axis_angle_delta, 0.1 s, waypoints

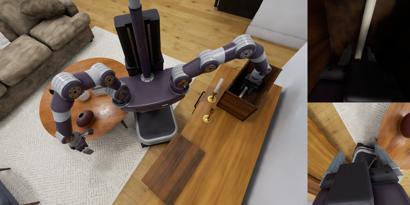R 292 -439 78, 0 -1 -100, -87 -49 1, 94. L 123 671 23, 0 0 -100, -79 -62 0, 43. Camera 586 0 974, -48 2 -88, 19 98 -9

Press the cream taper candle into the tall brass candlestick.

right position: 0.0 -0.1 0.0
left position: -0.1 -0.1 0.0; rotation: 0.93 -0.35 0.15 0.2; gripper: 4.3
